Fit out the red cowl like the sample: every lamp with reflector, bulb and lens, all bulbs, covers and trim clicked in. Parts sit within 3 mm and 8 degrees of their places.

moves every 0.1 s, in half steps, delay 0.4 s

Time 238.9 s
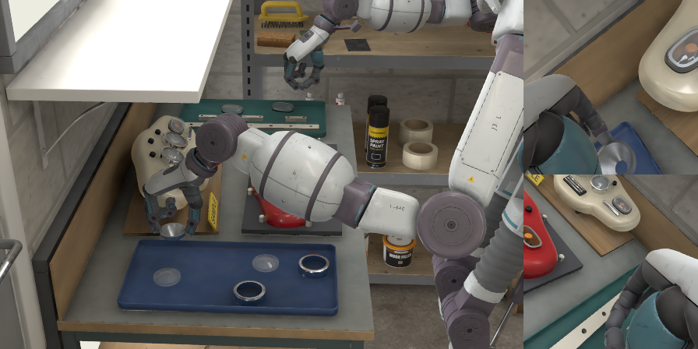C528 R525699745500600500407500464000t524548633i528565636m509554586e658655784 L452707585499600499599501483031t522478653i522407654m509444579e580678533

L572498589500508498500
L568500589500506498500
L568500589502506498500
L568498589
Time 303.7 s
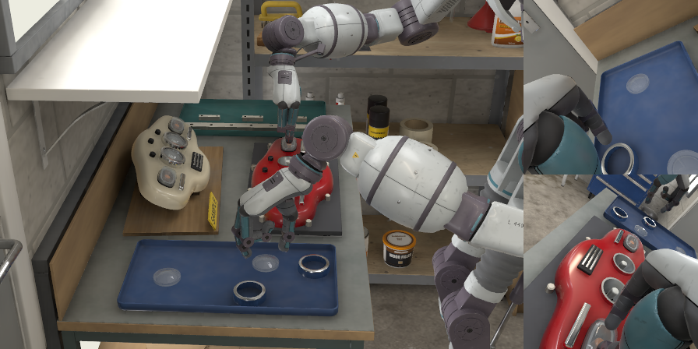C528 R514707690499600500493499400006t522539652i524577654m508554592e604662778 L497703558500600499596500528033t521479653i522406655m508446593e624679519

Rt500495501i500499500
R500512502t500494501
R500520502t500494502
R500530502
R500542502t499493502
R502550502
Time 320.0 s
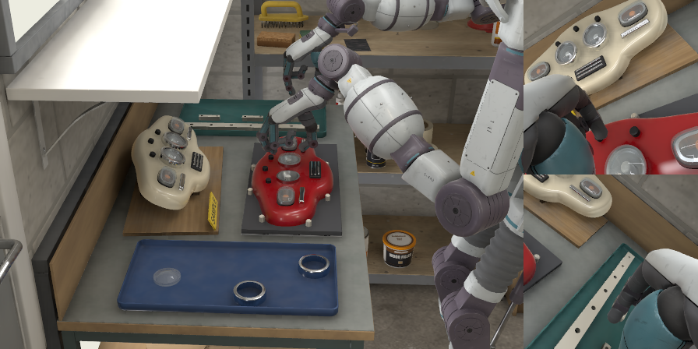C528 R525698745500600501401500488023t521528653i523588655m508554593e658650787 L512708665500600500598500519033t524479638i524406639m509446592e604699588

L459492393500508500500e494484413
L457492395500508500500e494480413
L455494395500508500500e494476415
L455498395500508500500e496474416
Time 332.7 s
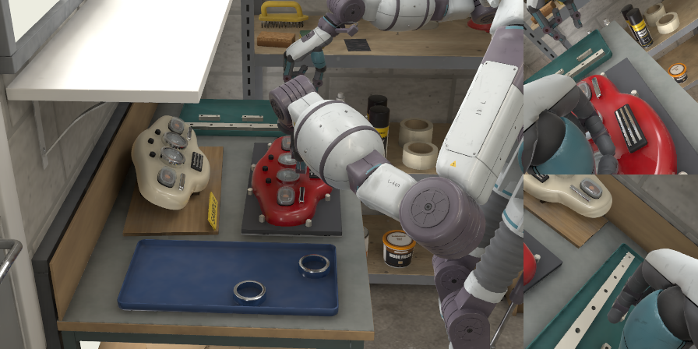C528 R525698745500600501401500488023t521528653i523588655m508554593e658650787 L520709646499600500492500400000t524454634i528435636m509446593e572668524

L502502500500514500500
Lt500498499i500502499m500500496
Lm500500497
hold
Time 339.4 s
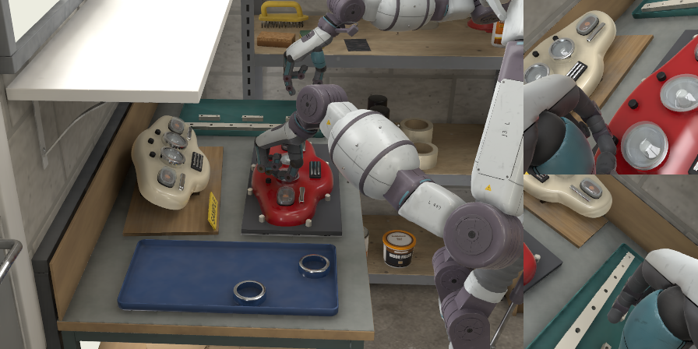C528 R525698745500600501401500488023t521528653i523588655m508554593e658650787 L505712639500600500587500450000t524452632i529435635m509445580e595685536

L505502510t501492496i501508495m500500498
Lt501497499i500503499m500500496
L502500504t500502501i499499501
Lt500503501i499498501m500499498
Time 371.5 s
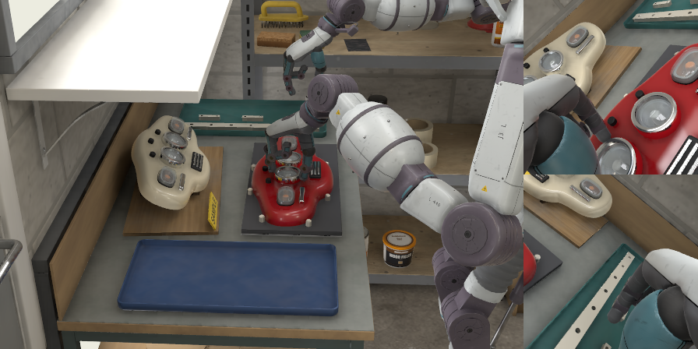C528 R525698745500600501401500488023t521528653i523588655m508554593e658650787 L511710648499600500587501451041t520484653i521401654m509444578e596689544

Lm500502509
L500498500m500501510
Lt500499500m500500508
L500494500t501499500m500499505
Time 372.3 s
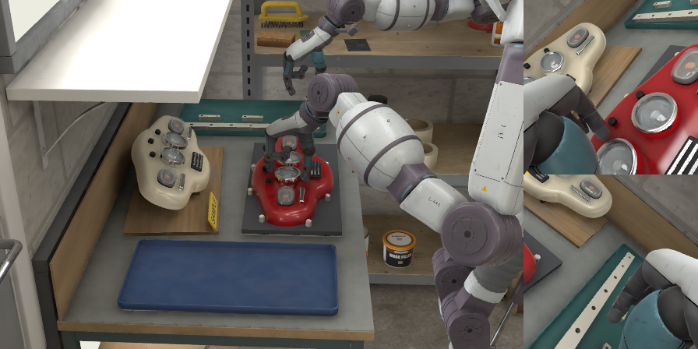C528 R525698745500600501401500488023t521528653i523588655m508554593e658650787 L511709648499600500587501451045t521487653i521398654m509446591e596689544

L500496500
hold
hold
hold
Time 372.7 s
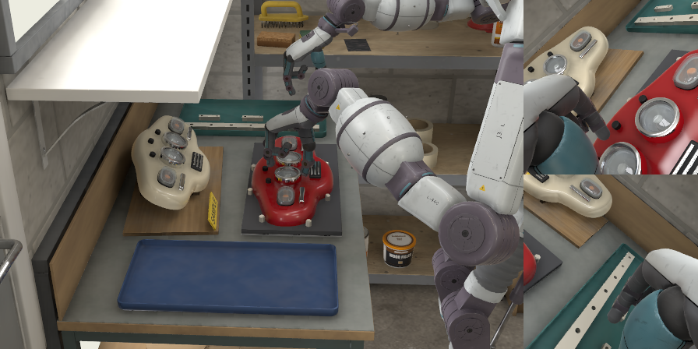C528 R525698745500600501401500488023t521528653i523588655m508554593e658650787 L511706648499600500587501451045t521487653i521398654m509446592e595689544

Lt500496500i500504500
Lt500493500i500507500
Lt500490500i501510500
Lt500489500i501511500
Lt500498500i500503500
Lt501488498i502513498m500500497
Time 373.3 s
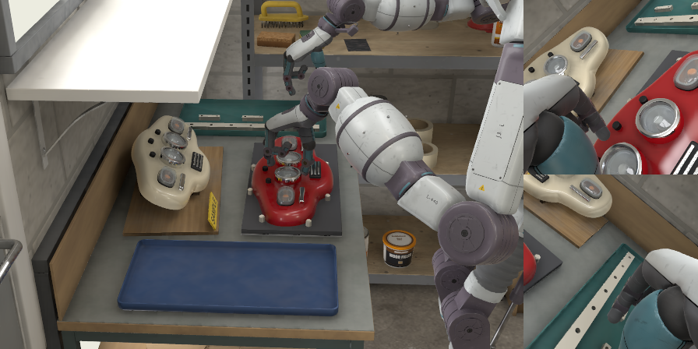C528 R525698745500600501401500488023t521528653i523588655m508554593e658650787 L511706648499600500587501451042t522485653i521400654m509446593e595689544

Lt500501500i500501500m499500500
Lt500498501i500501501
Lt500495500i500504500m500500501
Lt501481496i502518496m500500497
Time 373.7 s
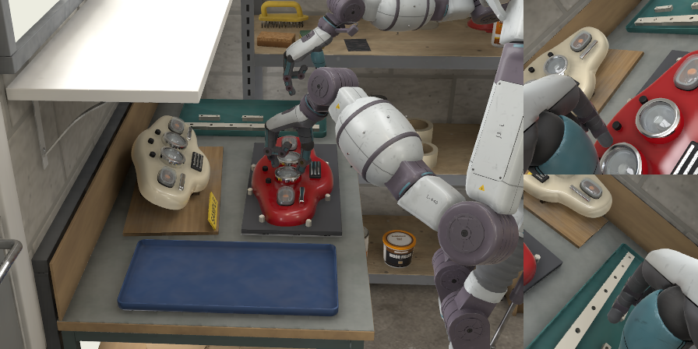C528 R525698745500600501401500488023t521528653i523588655m508554593e658650787 L511706648499600500587501451028t522476653i522410654m509446593e595689544

L500502500t500497500i500501500m500499500
L500506500498500498500t499507501i499492501
L500514500m500500502
L500522500i499495501
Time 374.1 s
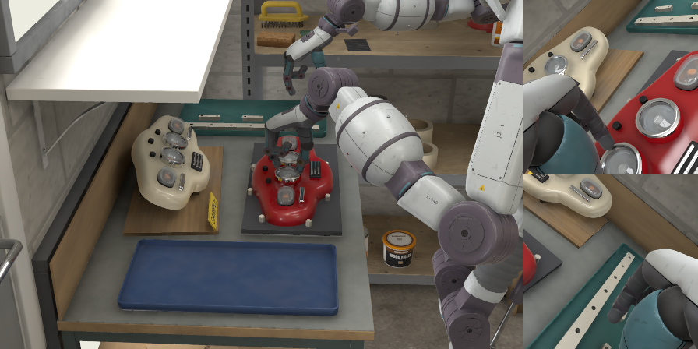C528 R525698745500600501401500488023t521528653i523588655m508554593e658650787 L511706648499600500587501451017t522469653i523416654m508446592e595689544

L500530500i499496501
L502538498i499494501
L502546498i499492502
L502552498i499491502
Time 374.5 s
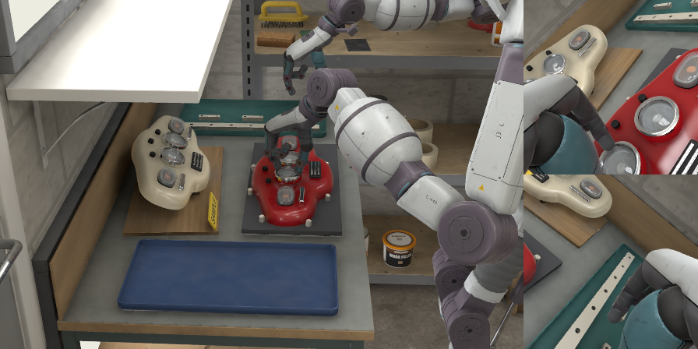C528 R525698745500600501401500488023t521528653i523588655m508554593e658650787 L511707648500600499587500451019t521470653i523416654m508446593e594689545

L502554500i499490503
Lt501501501i498489503
Li498488503
Li498486503
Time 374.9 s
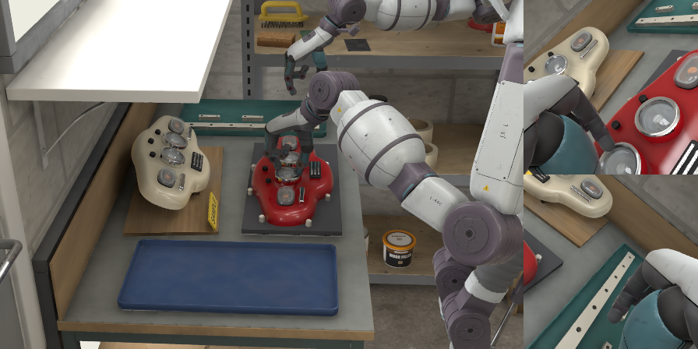C528 R526698745500600501401500488023t521528653i523588655m508554593e659650787 L511708648498600501587503452020t521472653i523418653m508446593e596689544

Li498485503
L500546500t501505501i497481503
L500532500t502510501i497475502
L500516500t502516500i497469501
L498504500t501519499i497463499
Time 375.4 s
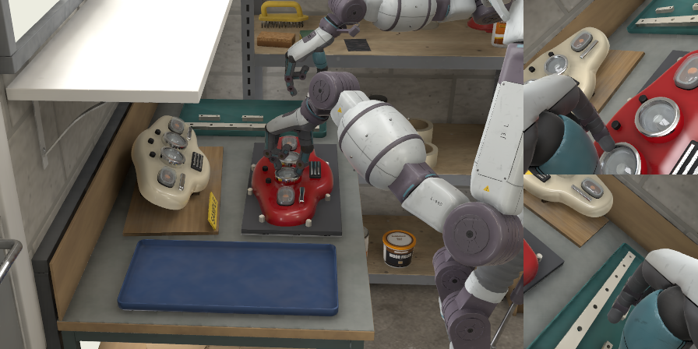C528 R526699745500600501401500488023t521528653i523588655m508554593e659651787 L511707648498600501587503452019t521471653i523417653m508446593e596689544

L494496502t499509500i497462498
L496484504t499501500i501501499
L502490500500500500500i501515501
Li502516502
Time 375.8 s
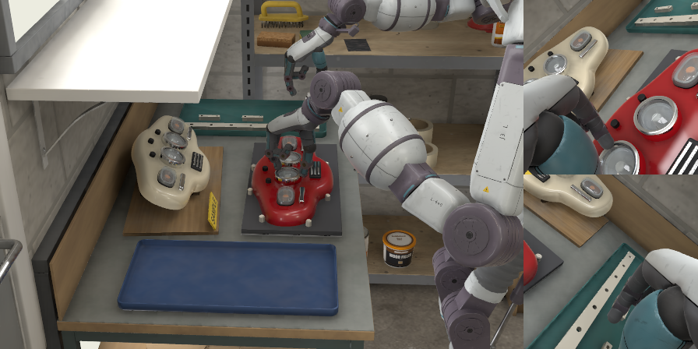C528 R526699745500600501401500488023t521528653i523588655m508554593e659651787 L512708647499600500587501451040t522483654i521399656m508446593e596689544

Li501508501
hold
hold
hold
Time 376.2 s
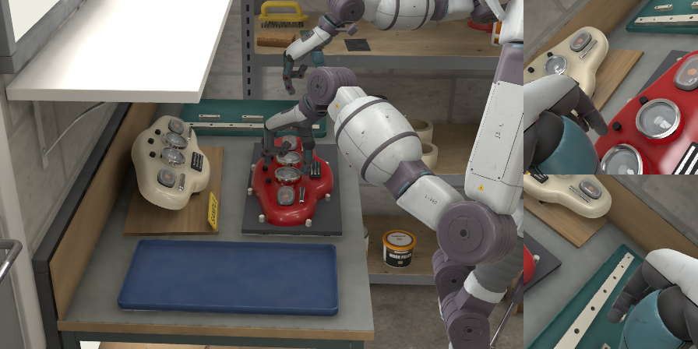C528 R525698745500600501401500488023t521528653i523588655m508554593e658650788 L511706648499600500587501451048t522487653i521392654m508446593e594689545

hold
L504504500
hold
hold
hold
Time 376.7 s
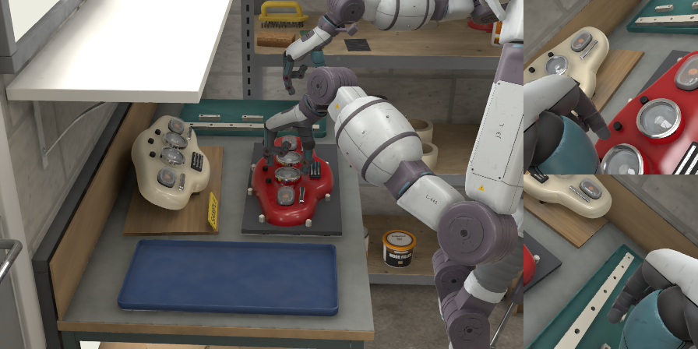C528 R525698745500600501401500488023t521528653i523588655m508554593e658650787 L511706648499600500587501451045t522487653i522397655m508446593e594689545

L501494480500498500500t500498500i500502500
L503486458500496500500t500494500i500506500
L503474430500492500500t500491500i500509500
L504468410500490498500t500490500i500510500e519470429
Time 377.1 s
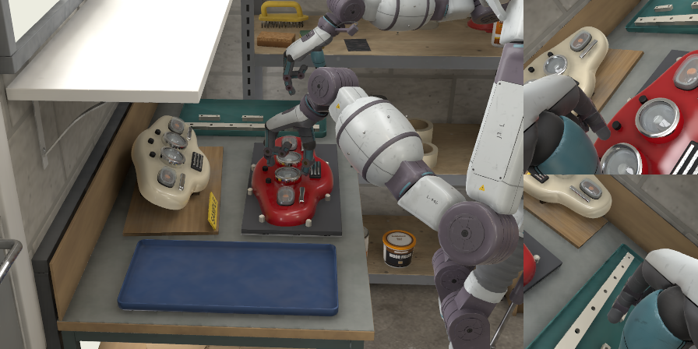C528 R525698745500600501401500488023t521528653i523588655m508554593e658650787 L511706648499600500587501451045t522487653i522397655m508446593e595689545

L505466396500490498500t500491500i500506500
L503472392500490500500t500497500i501506500
L503478390498490500500t500498500
L505484390498488500500i500504499
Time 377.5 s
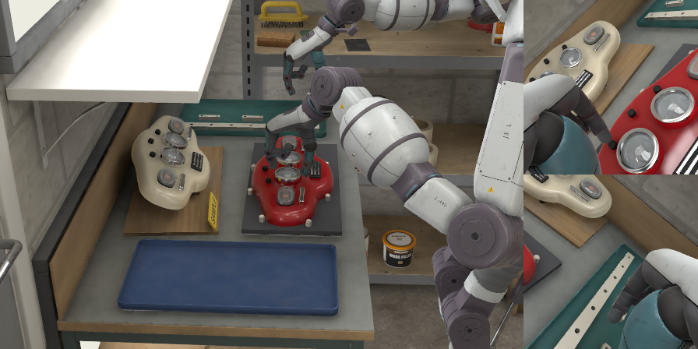C528 R525698745500600501401500488023t521528653i523588655m508554593e658650787 L512702638499600500589501455034t522480653i522404655m508446593e597687539

L505490388500488498500t500493499i500508499m500500498
L506498386500488498500t500498500i499500500m500500501
L504504386498490500500i500498500m500500501
L503510388498490500500
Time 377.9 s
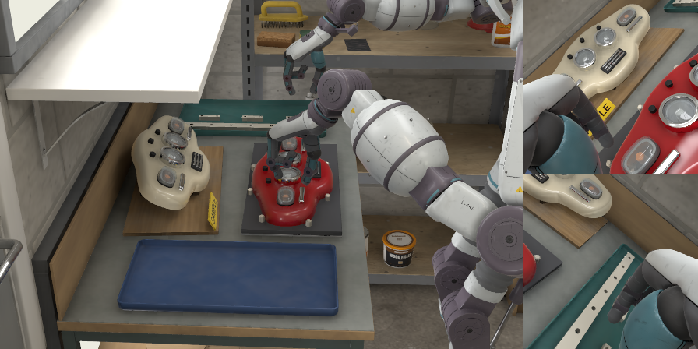C528 R525698745500600500401500488023t521528653i523588655m508554593e659650787 L512696615499600500592501461025t522474653i523411655m508446593e604678521

L505514392500490500500
L505514398500490500500
L503514420498492500500
L502510446498494500500
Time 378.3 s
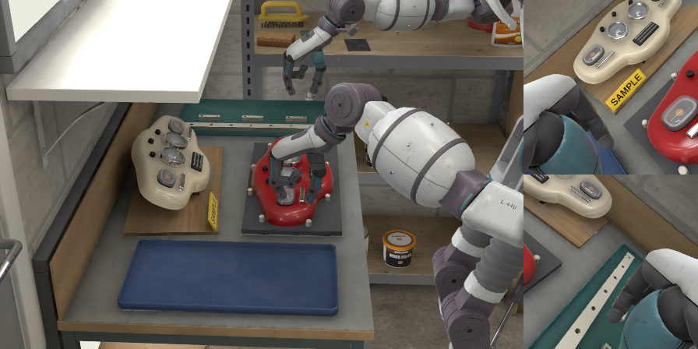C528 R525698745500600500401500488023t521528653i523588655m508554593e659650787 L514696591500600500595500469022t521472653i522413655m508446593e615666504

L502506474
L501502492
hold
hold
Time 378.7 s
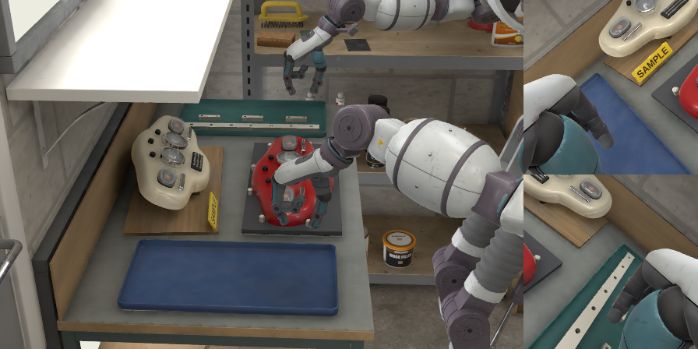C528 R525698745500600501401500488023t521528653i523588655m508554593e659650787 L514698572500600500597500475022t521472653i523412654m508446593e627652491

L500502500
hold
hold
L500500500
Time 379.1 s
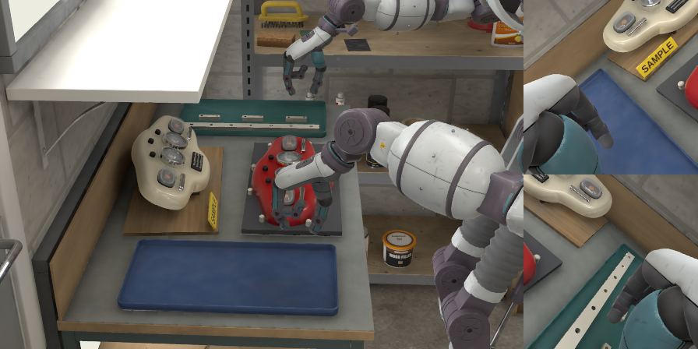C528 R525698745500600501401500488023t521528653i523588655m508554593e658650787 L514698570500600499597500476022t521472653i523412654m508446593e628650490

hold
hold
hold
hold
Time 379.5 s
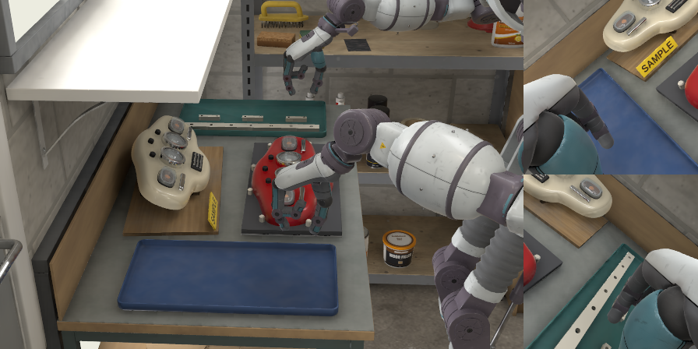C528 R525698745500600501401500488023t521528653i523588655m508554593e658650787 L514699570500600499597500476022t521472653i523412654m508446593e628650490

hold
hold
hold
hold
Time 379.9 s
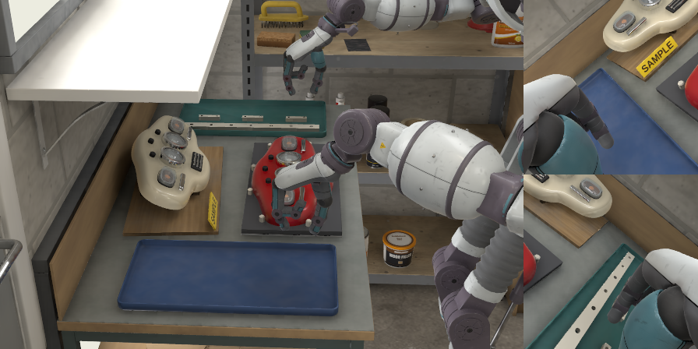C528 R525698745500600501401500488023t521528653i523588655m508554593e658650787 L514699570500600499597500476022t521472653i523412654m508446593e628650490

done
